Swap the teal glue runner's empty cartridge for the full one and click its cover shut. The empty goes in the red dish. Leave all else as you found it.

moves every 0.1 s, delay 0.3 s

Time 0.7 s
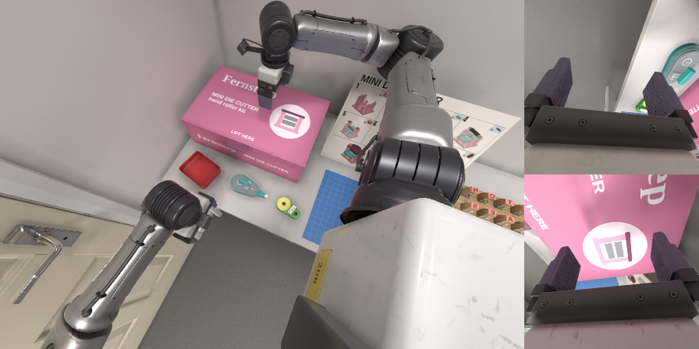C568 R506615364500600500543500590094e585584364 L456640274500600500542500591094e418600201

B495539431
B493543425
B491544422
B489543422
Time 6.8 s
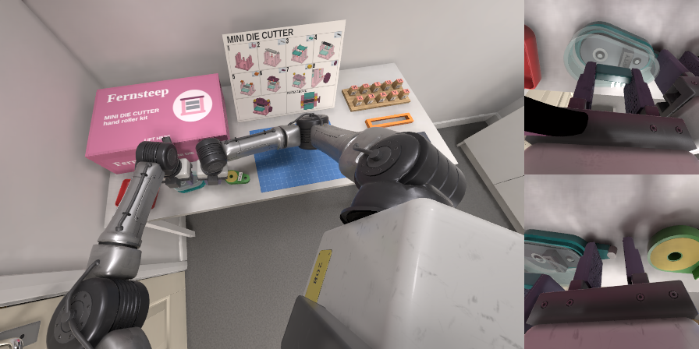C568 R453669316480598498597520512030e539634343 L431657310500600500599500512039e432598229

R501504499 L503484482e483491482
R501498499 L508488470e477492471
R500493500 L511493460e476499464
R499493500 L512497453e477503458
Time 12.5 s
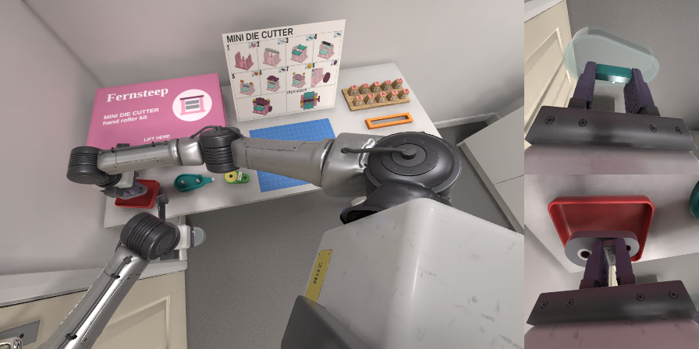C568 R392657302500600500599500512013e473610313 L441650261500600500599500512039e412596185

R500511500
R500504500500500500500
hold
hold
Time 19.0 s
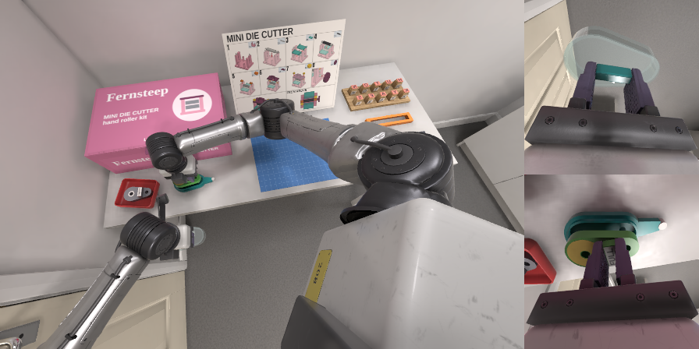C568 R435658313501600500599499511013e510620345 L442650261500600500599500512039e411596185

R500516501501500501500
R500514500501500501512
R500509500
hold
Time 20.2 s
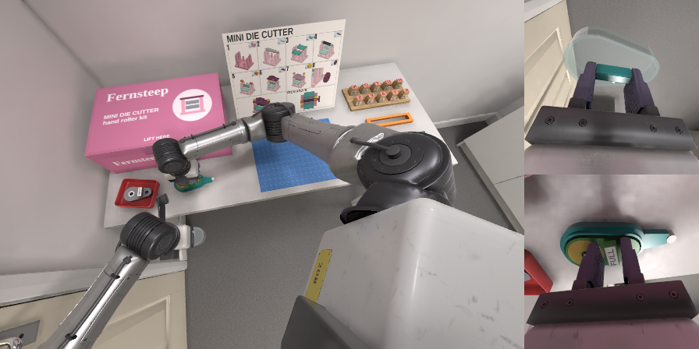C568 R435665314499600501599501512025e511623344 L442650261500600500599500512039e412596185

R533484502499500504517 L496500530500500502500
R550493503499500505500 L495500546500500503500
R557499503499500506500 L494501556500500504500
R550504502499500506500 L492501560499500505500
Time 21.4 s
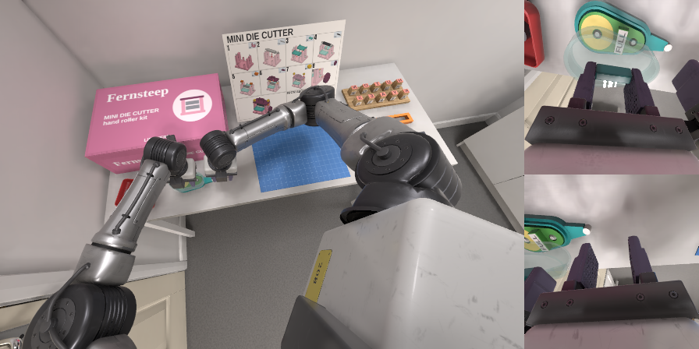C568 R464658315487599499598513512042e540619356 L435653310489599498599511512039e432594230

hold
L499506500500500501500
L499512500501499501500
L498512500501499501500
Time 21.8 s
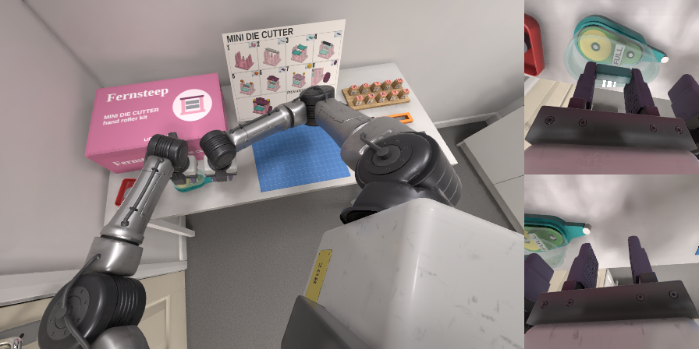C568 R463658315487599498598513512042e540619356 L435654311489599499599512512039e433594231

L497508499
L495505499500500499500
L493503499500500497500
L494503499501500494500
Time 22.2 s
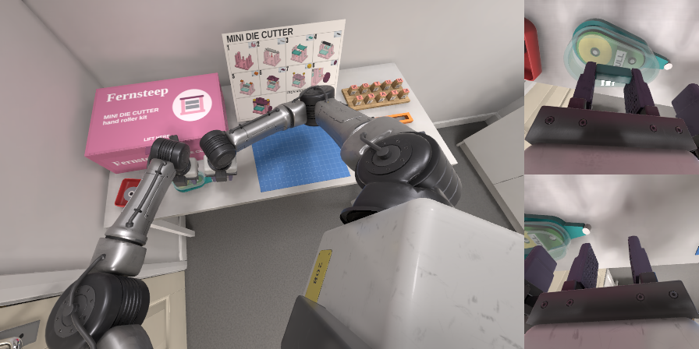C568 R464658315487599498598513512042e540619356 L434658311487599499598513513039e433596231

L496503500501500493500
L498504500501500494500
L500504500501500495500
L500503500
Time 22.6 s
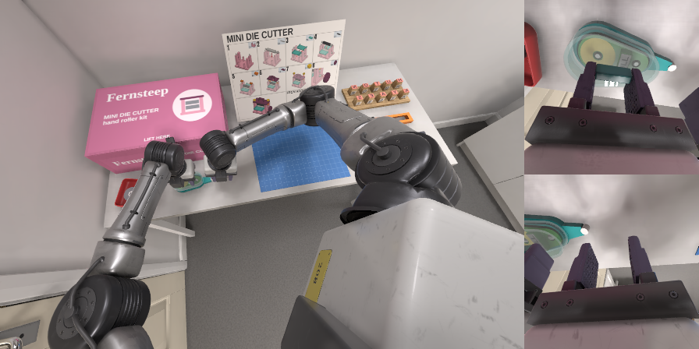C568 R463658315487599498598513512042e540619356 L432660310494600500599506513039e433598230

L500502500500500499500
hold
hold
R492505501 L500504499
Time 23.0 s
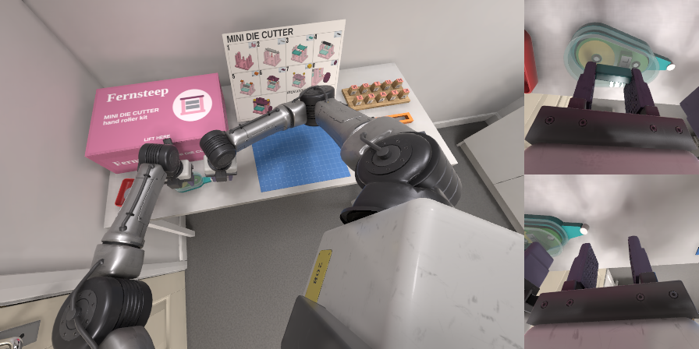C568 R463658315487599498598513512042e540619356 L431661311499600501599500513039e433599230

R484511502 L500507498
R479515502 L500510498
R479516502 L501513497
R485516502 L501514497
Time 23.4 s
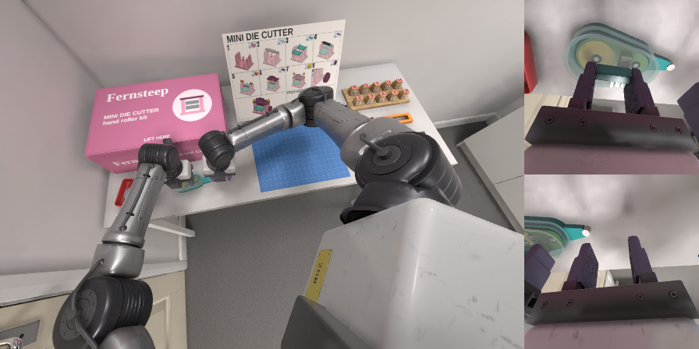C568 R460660315488599498598513512042e538620355 L431661311500600501599500512039e433599230

R492515501 L501515496
R498513500
R501510499
R503508498 L501510497
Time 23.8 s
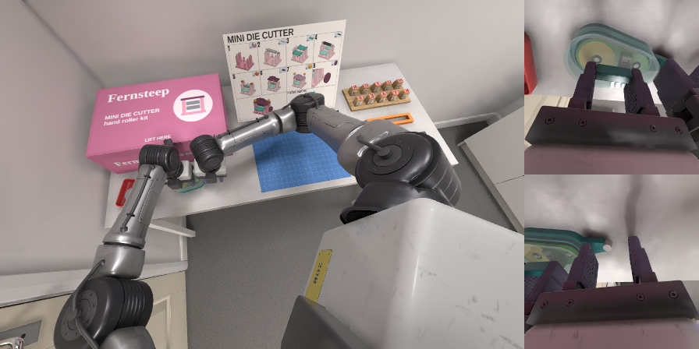C568 R453667316488599498598512512042e533623352 L431661310500600502599500512039e433600229

R504509498500500499500 L500505498
R504509498 L500501499
L500499499
L500498500
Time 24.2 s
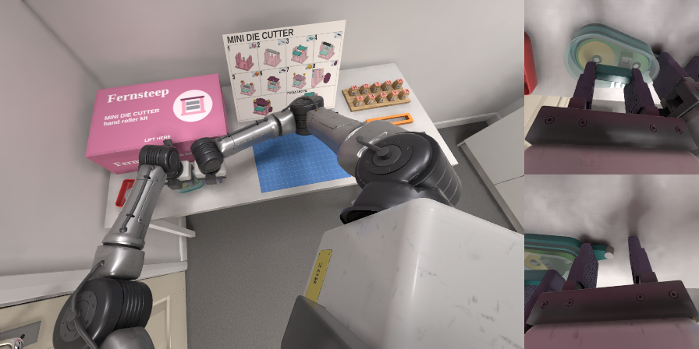C568 R453669316486599499598514512042e534624351 L431661310500600502599500512039e433600229

hold
hold
R503508498 L500499499500500501516
R503506498
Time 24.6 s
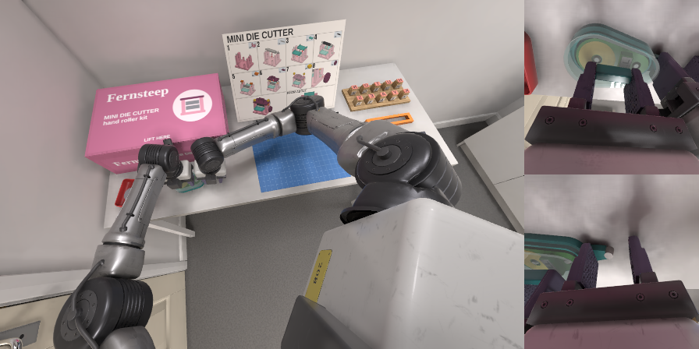C568 R453669316486599498598514512042e534624351 L431661311500600501599500512039e433600229

R503505498e497498501
R502503498 L500498499
R502500499 L501498499
R502495499 L500496499
R506482499 L500486498
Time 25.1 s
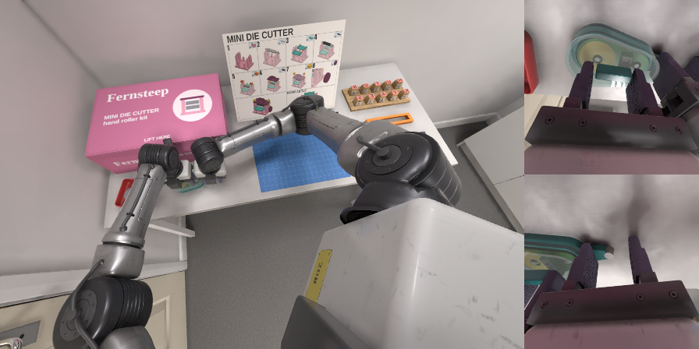C568 R453668316486599499598514512042e533623352 L431660311499600501599501512054e433599229

R510468497 L499474494e487485492
R518458490 L497465480e476482478
R523456481 L495464466e470483466
R523463479 L495471464
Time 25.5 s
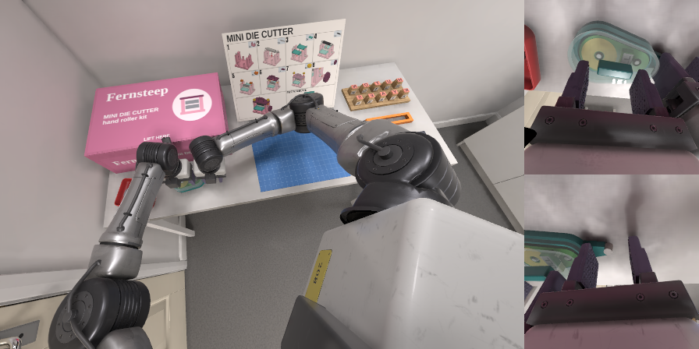C568 R455663316488599499599512512042e534621354 L431656310498600501599501512055e430596228

R518473483 L497480471
R510486491 L499489485
R504495497
L500500500
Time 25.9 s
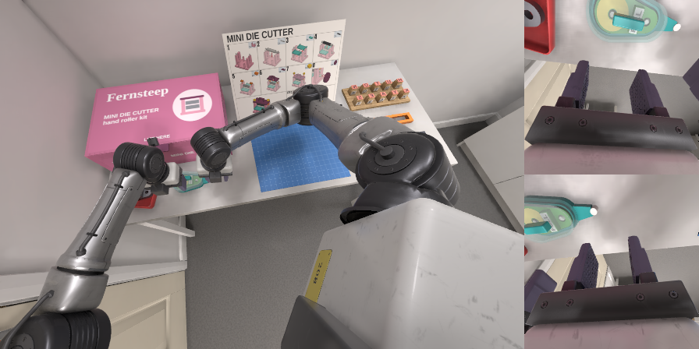C568 R462648310487599499598513512042e535617356 L430644299498600501599502512055e422591218

hold
hold
hold
hold
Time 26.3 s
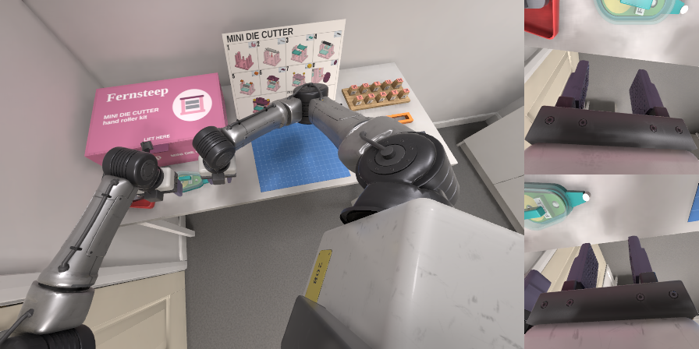C568 R465644307488599499599512512042e534617356 L429641295498600501599501512055e419590214

hold
hold
hold
hold
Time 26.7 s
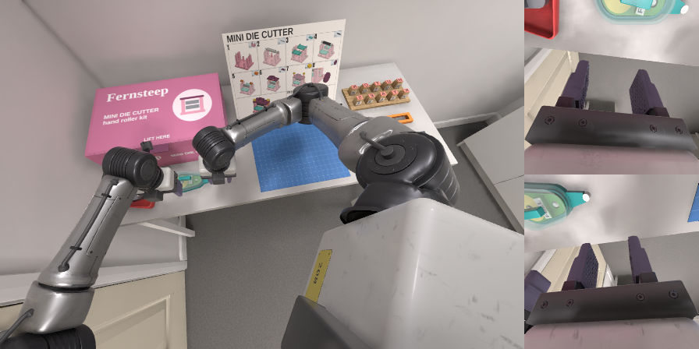C568 R465644308488599498599512512042e534617356 L429641295499600501599501512055e419590214

hold
hold
hold
hold
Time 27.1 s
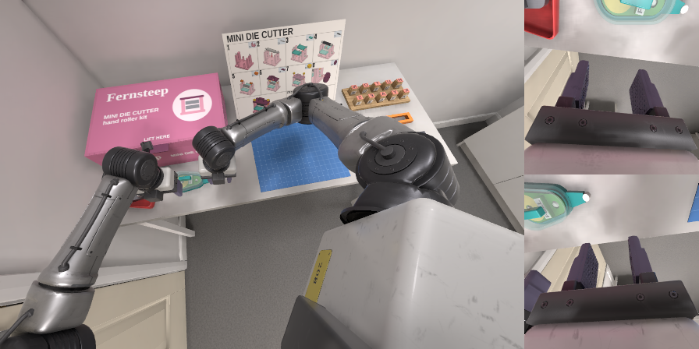C568 R465644308488599498599512512042e534617356 L429641295499600501599501512055e419590214

done
